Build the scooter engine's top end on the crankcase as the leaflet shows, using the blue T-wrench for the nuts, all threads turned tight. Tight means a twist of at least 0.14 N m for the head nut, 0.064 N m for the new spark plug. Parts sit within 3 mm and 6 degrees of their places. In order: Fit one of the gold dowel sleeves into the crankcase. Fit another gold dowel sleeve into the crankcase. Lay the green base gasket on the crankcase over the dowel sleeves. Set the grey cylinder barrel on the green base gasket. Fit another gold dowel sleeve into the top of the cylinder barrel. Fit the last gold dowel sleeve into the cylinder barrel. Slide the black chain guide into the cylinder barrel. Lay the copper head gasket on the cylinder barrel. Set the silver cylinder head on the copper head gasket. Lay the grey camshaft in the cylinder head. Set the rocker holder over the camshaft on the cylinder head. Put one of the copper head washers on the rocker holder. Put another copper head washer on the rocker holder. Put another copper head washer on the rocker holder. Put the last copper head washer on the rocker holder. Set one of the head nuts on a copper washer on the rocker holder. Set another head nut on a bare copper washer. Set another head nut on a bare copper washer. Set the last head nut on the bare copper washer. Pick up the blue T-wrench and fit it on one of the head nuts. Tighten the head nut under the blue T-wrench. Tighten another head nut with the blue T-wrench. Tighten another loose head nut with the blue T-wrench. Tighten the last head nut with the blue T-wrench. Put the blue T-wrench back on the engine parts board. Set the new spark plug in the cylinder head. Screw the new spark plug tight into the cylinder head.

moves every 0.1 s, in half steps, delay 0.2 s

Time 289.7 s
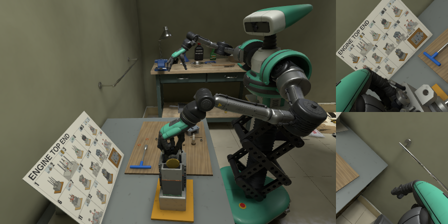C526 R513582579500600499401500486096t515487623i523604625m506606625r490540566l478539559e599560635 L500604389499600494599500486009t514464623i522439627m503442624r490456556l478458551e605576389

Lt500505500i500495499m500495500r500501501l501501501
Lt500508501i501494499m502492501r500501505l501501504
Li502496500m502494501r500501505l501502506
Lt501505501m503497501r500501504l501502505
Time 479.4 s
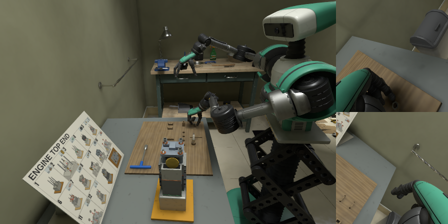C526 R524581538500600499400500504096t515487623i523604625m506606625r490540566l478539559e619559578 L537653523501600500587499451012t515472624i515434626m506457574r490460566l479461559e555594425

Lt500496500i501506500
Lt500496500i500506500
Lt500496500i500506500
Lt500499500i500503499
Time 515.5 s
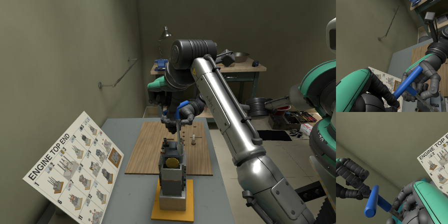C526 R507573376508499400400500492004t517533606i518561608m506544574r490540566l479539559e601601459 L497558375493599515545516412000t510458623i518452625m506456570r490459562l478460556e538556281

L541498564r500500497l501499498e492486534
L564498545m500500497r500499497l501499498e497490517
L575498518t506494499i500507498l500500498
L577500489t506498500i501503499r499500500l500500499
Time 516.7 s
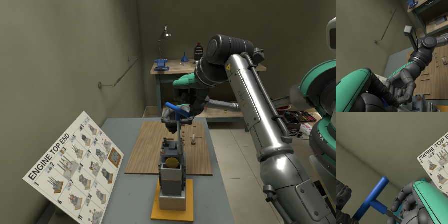C526 R507573377508499400400500492003t517534605i518561608m506544574r490540566l479539559e601601459 L512558372492598515545517412000t510458624i517450625m506457572r490460564l478461558e543557271

L436500537i501504499m500500497r500500497l501499498e478494547
L454498560t505499499i500501499e475490562
L479500571t505501500i500498501m501500500r500500499
L508498576i500497501m500500502r500500502l500500501
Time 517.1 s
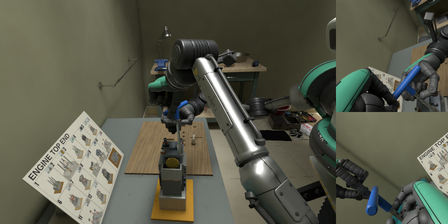C526 R507573376508499400400500492004t517533606i518561608m506544574r490540566l479539559e601602459 L498558375493599515545517412000t510458624i518451625m506457571r490460563l479460557e539556280

Rm500500501 L535500567i500497501l500501502
L560498548t504497499i501500500
L574498523t504495499i501503499m500500499r500500499l500500499
L577500496m500500497r500500497
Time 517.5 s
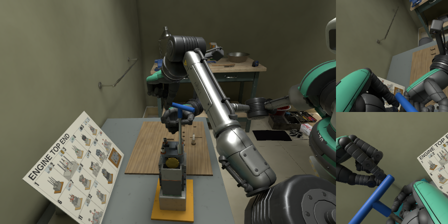C526 R507573376508499400400500492005t517532607i518561608m506543574r490540566l479539559e601601459 L501558390493599515545516412000t511459624i518450625m506457572r490460565l479461558e536554289

Rt500502498 L567500469t504494499i500507497l500499498e512496457
Rt500504497 L555500447t506496499m500500497r500500497l501499498
Rt500505496 L532500431m500500497r500500497l501499498
Rt500505496 L500502423m500500497l500499498
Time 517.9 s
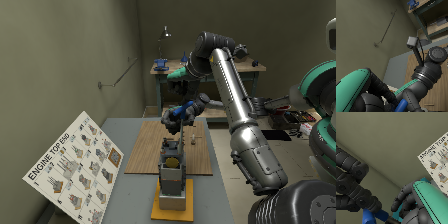C526 R507574375508499400400501492007t517530609i518561608m506543574r490540566l479539559e601601459 L515557387492598516545518412000t509451621i518449625m506457570r490460562l479460557e538554281

Rt500501499 L466502429t506496500i500506498m500500497r500499498l500500498
Rt500499501 L441500446i500507498m500499498r500499498l500500498
L430500475m500499498l500499498
L429500510r500499499
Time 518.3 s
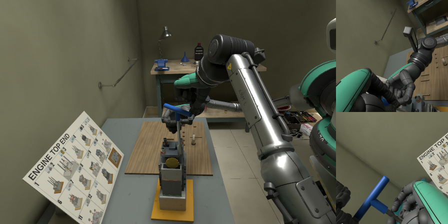C526 R507573377508499400400500492002t517535605i518561608m506543574r490540566l479539559e601601459 L513558372492598515545518412000t509454623i518450625m506457566r490459559l479460554e543557271

L447500522t506498500i501505498m500500501r500499501l500500501
L474500515t506503501i500498501m500500503r500500502
R502498500 Lt506500500i500501500m500501505r500501504l501502503
Lt506494498i500506498m500500502r500500501l501501501
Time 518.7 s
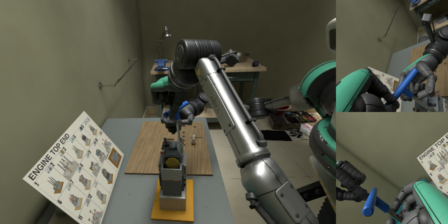C526 R506574377508499400400500492003t517534606i518561608m506543574r490540566l479539559e601601459 L500558373493599515545516412000t509456623i518451625m506456565r490458559l478459553e540557276

Li500507497m500500499r500499499l500500499
Lt506498500i500502499m500500499r500500499l500499499
Lt507494499i501506498m500500501r500501501l500500501
Lm500500499r499500500l501500500
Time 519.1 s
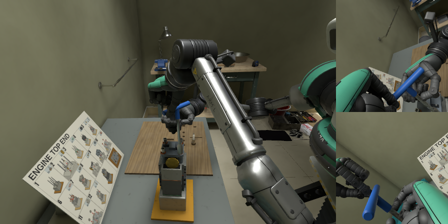C526 R507573376508499400400500492003t517534606i518561608m506543574r490540566l479539559e601601459 L500558373492599515545517412000t509456623i517451625m506456568r490458560l478460554e540557276

Lt506497500i501503499r499499499l500500499
Lt506501500i501500500m501500500r500499500l501500500
Lt506502501i500497501m500500503r500501503l500501502
Lt505502500m500500505r500501504l500501504
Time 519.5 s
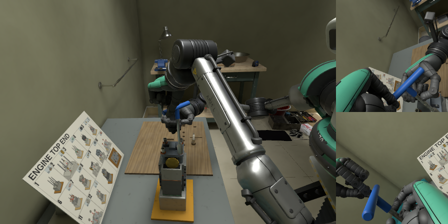C526 R507573377508499400400500492003t517534606i518561608m506543574r490540566l479539559e601601459 L500558373492599515545517412000t509456623i518451625m506456567r490458560l478460554e540557276

Lt504499500i499499500m500500504r500501504
Lt504496499i501503499m500500501r500500501
Lm500500499r500500499l501500499
L498498502m500500498r500500497l501499498
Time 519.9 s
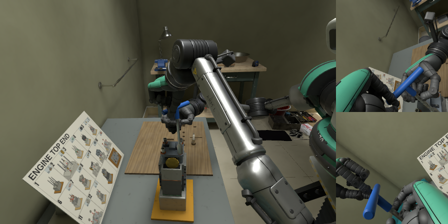C526 R507573377508499400400500492003t517534606i518561608m506543574r490540566l479539559e601601459 L500558373492599515545517412000t511459624i518449625m507456572r490459564l478461558e540557276

L492498512i500503499m500500498
L487500519m500500498r500499498
L486500521l500500499
L491500518t503497499i500502499
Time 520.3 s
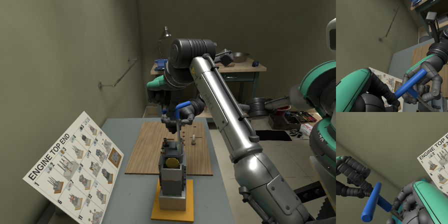C526 R507573377508499400400500492003t517534606i518561608m506543574r490540566l479539559e601601459 L498558375492599515545517412000t511458623i519450625m506456569r490459561l479460556e539557278

hold
L498500502
hold
Lt502497499i500501500
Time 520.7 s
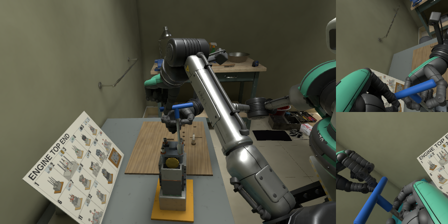C526 R507573377508499400400500492003t517534606i518561608m506543574r490540566l479539559e601601459 L497558377492599515545517412000t511458623i519450625m506456569r490459561l479460555e538556281

hold
L499500504t502498499
L497498515e498492509
L498498523
